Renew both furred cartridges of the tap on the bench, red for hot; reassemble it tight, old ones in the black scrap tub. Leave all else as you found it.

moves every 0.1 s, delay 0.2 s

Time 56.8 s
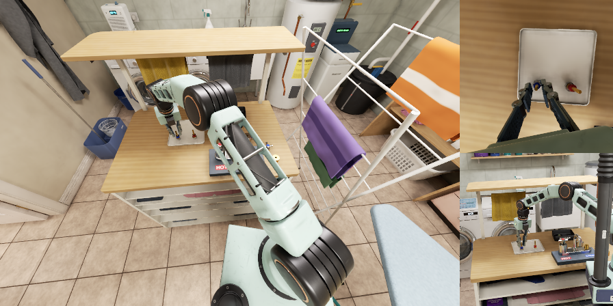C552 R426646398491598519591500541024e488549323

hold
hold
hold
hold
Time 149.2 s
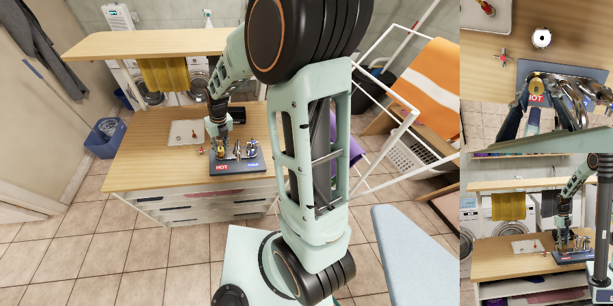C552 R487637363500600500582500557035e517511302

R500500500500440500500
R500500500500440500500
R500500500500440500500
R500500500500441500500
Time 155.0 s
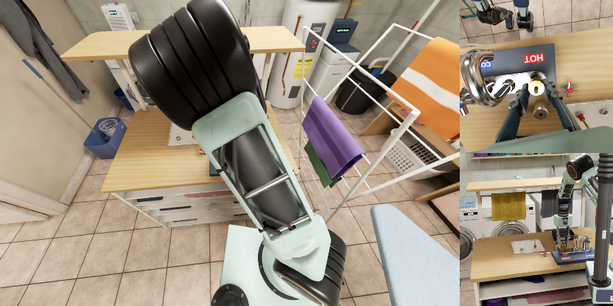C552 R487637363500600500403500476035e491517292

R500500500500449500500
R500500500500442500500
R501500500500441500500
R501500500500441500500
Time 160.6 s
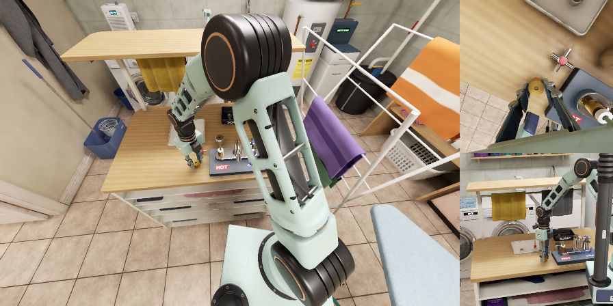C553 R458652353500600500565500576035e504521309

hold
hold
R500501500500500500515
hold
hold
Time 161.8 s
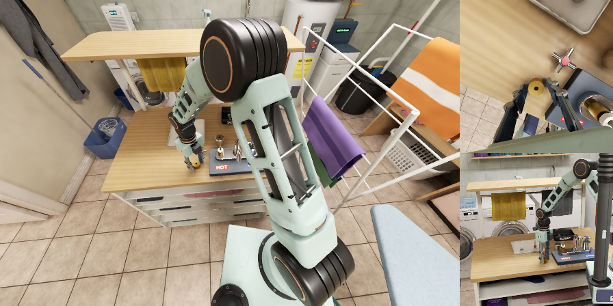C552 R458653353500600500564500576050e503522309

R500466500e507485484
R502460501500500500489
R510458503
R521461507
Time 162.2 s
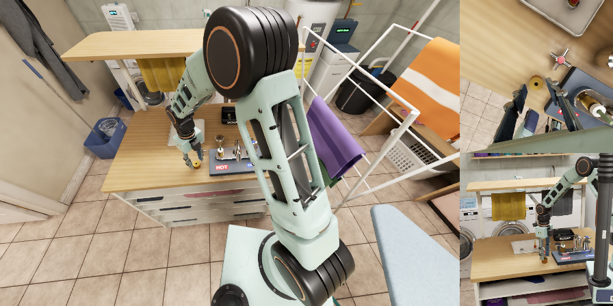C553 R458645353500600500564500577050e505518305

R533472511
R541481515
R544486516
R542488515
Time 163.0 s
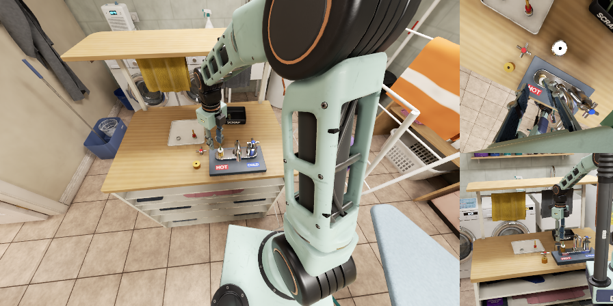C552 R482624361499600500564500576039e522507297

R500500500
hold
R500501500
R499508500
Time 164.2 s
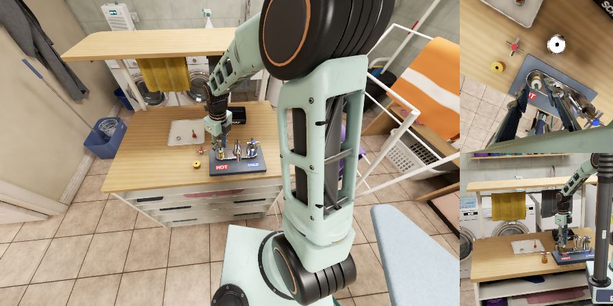C552 R487635363500600500564500577039e521511302

R500500500500500500483
hold
hold
hold
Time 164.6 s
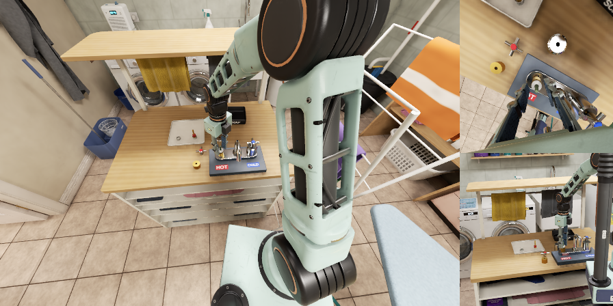C552 R487636363500600500564500577036e521511303

hold
hold
R500489500500500500496
R500477500
R500467500
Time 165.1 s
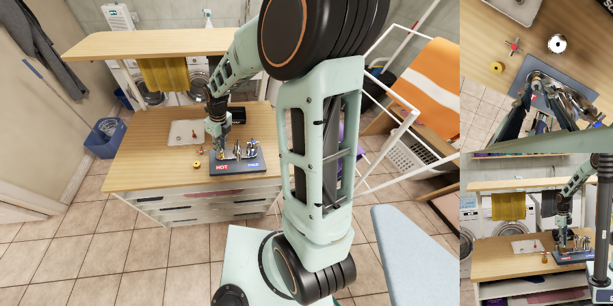C552 R487636363500600500564500577024e521511303

R501465501
R506472511
R511487522
R515512530
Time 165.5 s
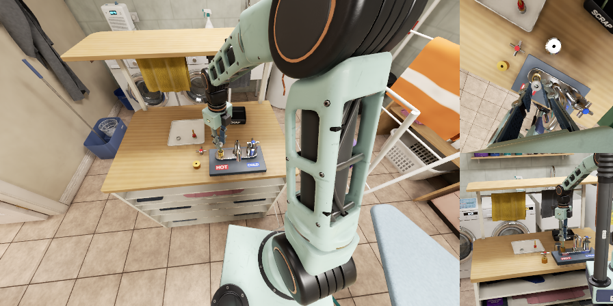C552 R487623363500600500564500576024e523507297

R517529534
R518537536
R518537535
R518538535
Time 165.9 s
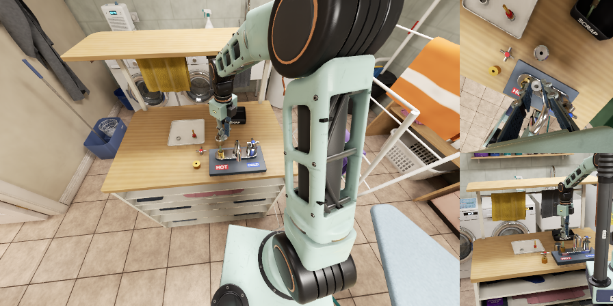C552 R493625375500600499564501577024e524512306

R516537532
R511537521
R505534509
R501526502
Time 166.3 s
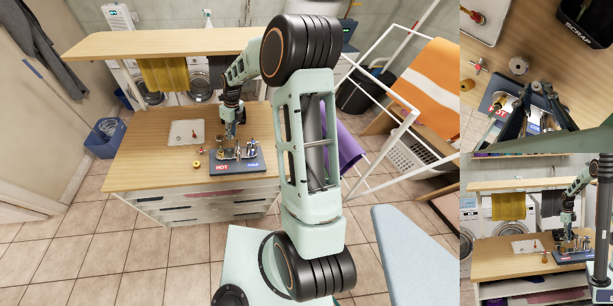C552 R501642390500600499564501576024e525524321

R500517500
R500508500
R500503500
hold
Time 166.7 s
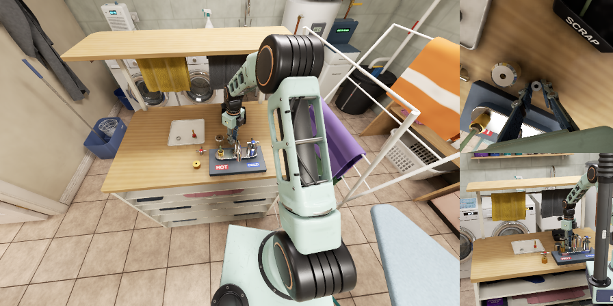C553 R502653392500600500564500577024e524530326

hold
R500501500500500500515
hold
hold
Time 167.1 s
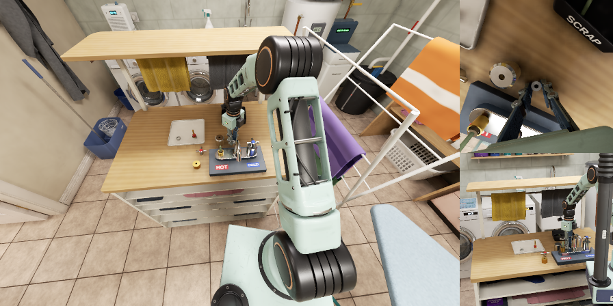C552 R502654392500600500564500577024e524531326

hold
hold
hold
R500489500
R499478499500500500485
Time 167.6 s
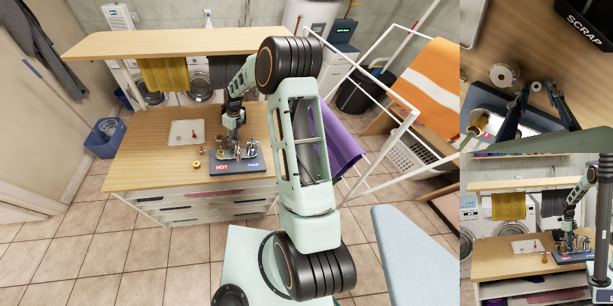C552 R502654392500600500564500577039e524531326

R497467495
R495461489
R490460479
R484465470
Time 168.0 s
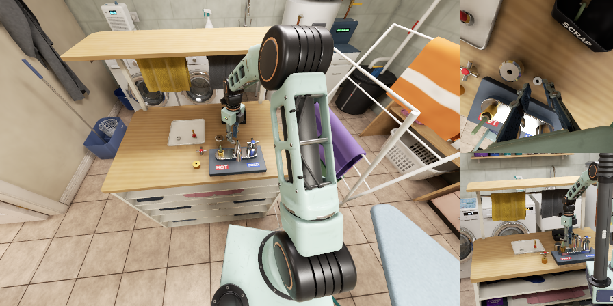C553 R501644391500600500564500576026e525527322

R481469464
R481472463
R481473462
R482476464
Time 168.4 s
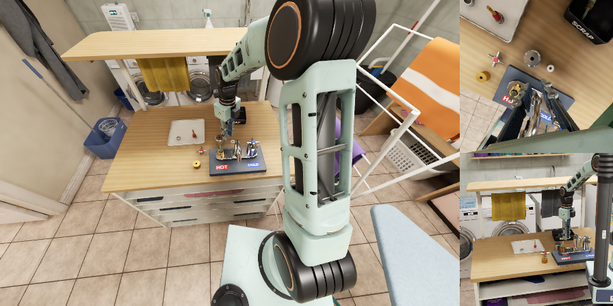C552 R495629378500600501564500577024e524515310

R486489472
R491501483
R496505493
hold
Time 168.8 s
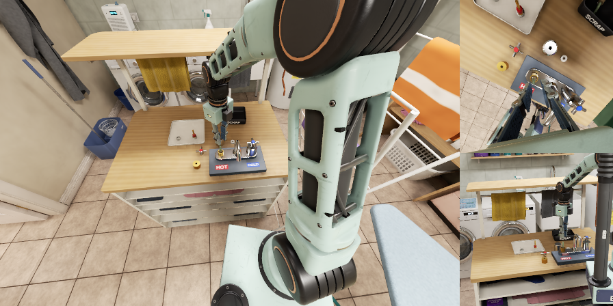C552 R488621364500600501564500577024e524507297

R500501500
hold
hold
hold
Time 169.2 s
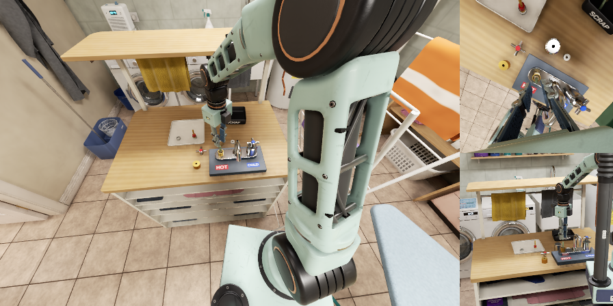C552 R487622363500600500564500577024e523507297

R500506500
R500514500
R500520500
R500523500
R500521500
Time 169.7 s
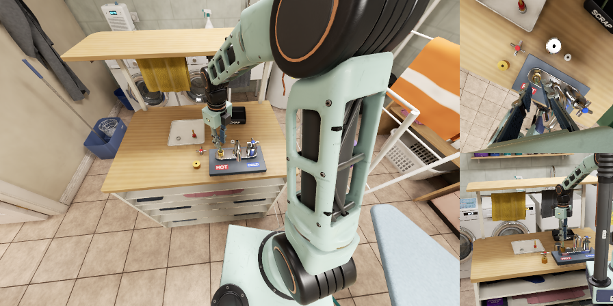C552 R487625363500600500564500577024e523508298

R500517500
R500509500
R500503500
hold
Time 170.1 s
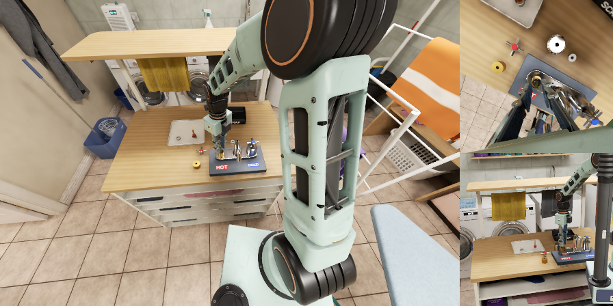C552 R487634363500600500564500577024e521511302

R500500500500500500476
hold
hold
hold
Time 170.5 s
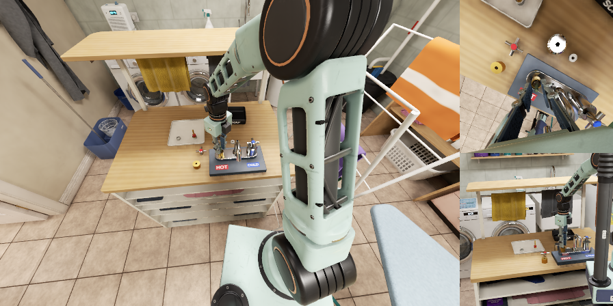C552 R487635363500600500564500577022e521511303

hold
hold
hold
hold
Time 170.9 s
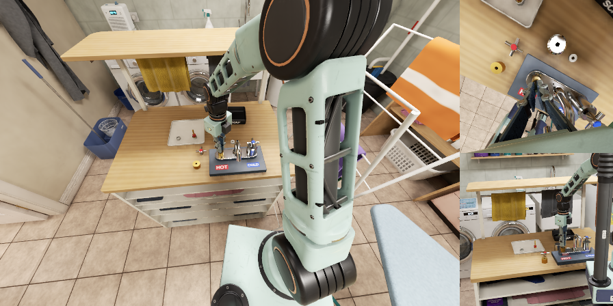C552 R487635363500600500564500577007e521511303

R500494499
R500489499
R500483499
R500481500
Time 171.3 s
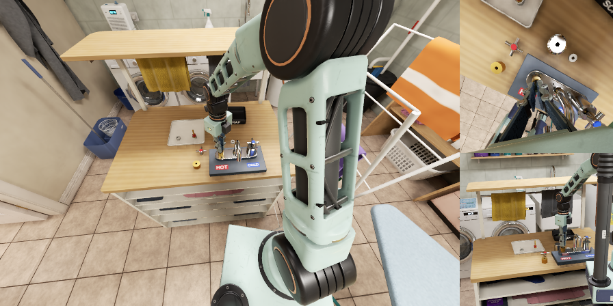C553 R488634363500600500564500577007e521511302

R500477500
R500481500
hold
R500503500
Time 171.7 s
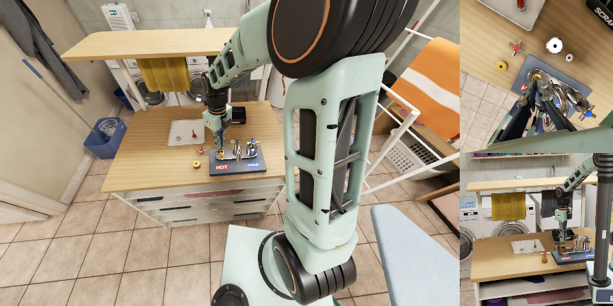C552 R487626363500600500564500577007e522509299

hold
hold
R502502511503503501500
R504503523505506503500
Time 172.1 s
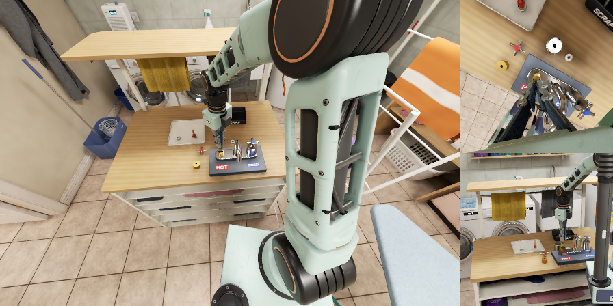C552 R487626363500600500564500577007e523508299

R505505536508509505500
R506506545511511506500
R506506551512512506500
R507506552512513507500
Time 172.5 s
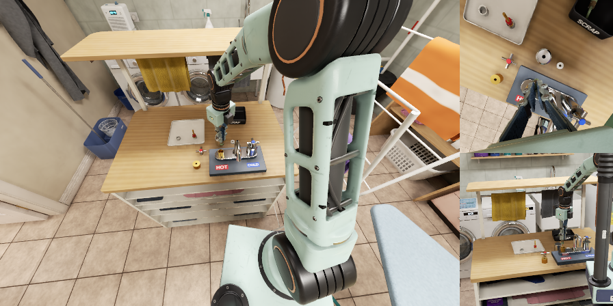C552 R489628372496600507570498571007e523510301

R508506553513513507500
R508506552514513507500
R507506553514513507500
R507506552513513507500
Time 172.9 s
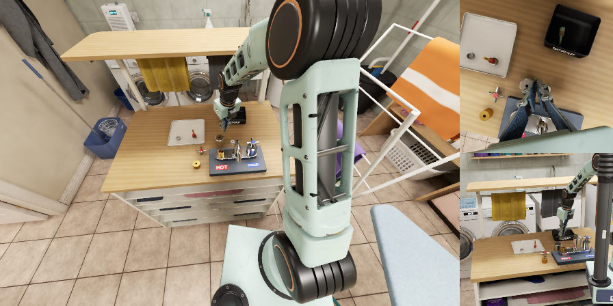C552 R492631397489596527584494554007e524514308

R507506552513513507500
R507506552513513507500
R507506552513513506500
R506505548512512506500
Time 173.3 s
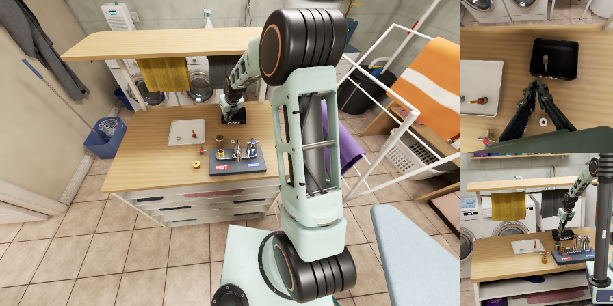C552 R495634420487587547594496535007e523521317

R505504540510510505500
R504502528507507504500
R502500515505504502500
R500500505
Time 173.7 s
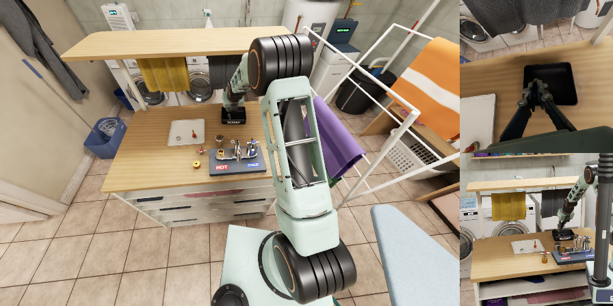C553 R497636438489579561598499519007e520530325

R499500500
hold
R500501500
R499509500
R499518500
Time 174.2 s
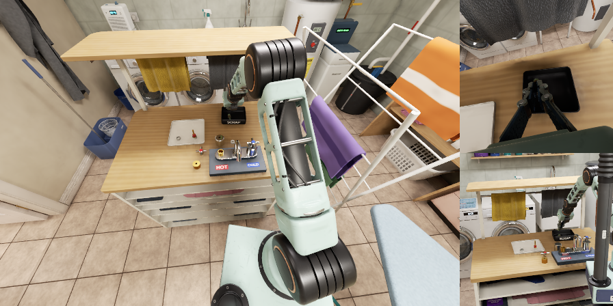C552 R498636441489576564599500517007e518532326

R500522500
R500520500
R500517499
R500515498
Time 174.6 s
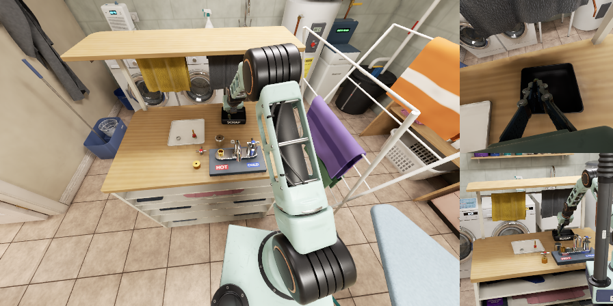C553 R498642441489576564599500517007e518535328

R500512498
hold
R500498500
hold
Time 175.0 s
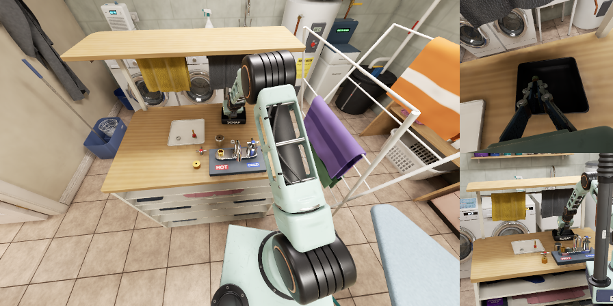C553 R498648441489576564599500517007e517538330

hold
hold
R500500500500500500517
hold
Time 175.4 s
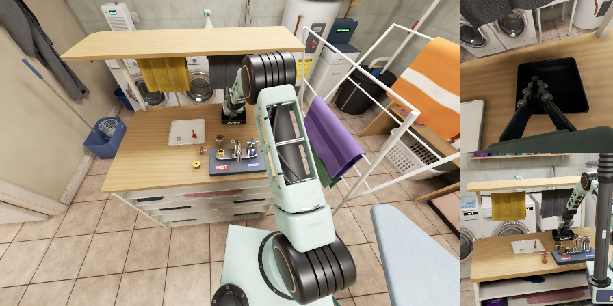C552 R497648441489576564599500517007e517538330

hold
hold
hold
hold
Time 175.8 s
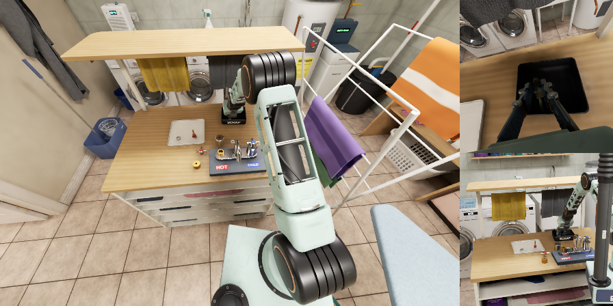C552 R497648441489576564599500517024e517538330

hold
hold
R500490500
R499478499
R494468495499499500500
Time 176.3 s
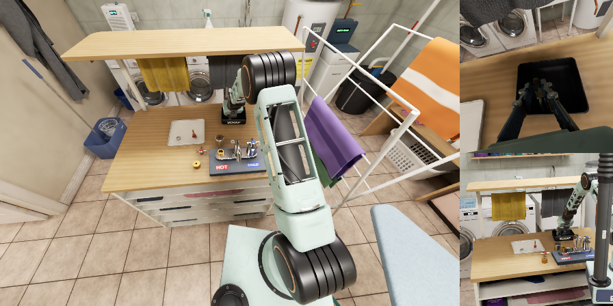C552 R497648441489576564599500517024e517538330

R486466489497499499500
R475475480493498498500
R465487472489496497500
R462496469488496497500
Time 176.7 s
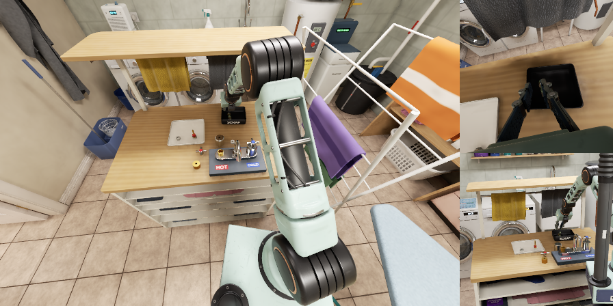C552 R493634437489578561598499518024e516531325

R462498469489496497500
R460499467489496497500
R461499468489496497500e479501491
R461499468489496497500
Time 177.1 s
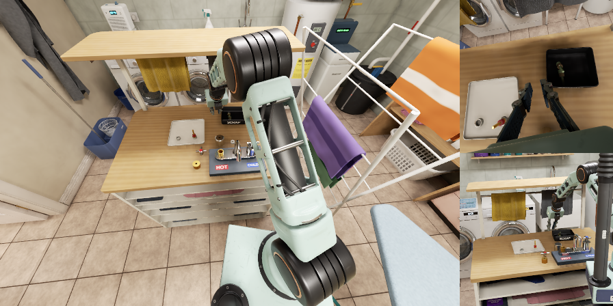C552 R479632425489587548597499524024e509528319

R461499469489496498500
R460499468489496498500
R464499470490496497500
R470499476492497498500
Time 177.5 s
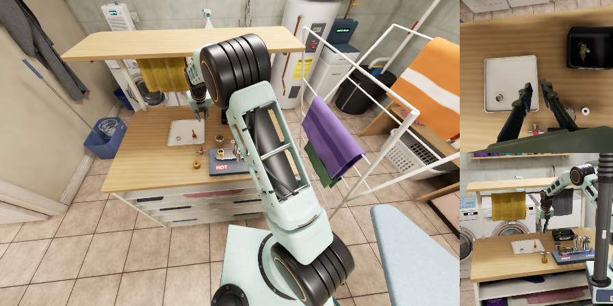C552 R460631410491595531595499531024e501529316

R479500483494498499500
R490500491
R497500497499499500500
hold
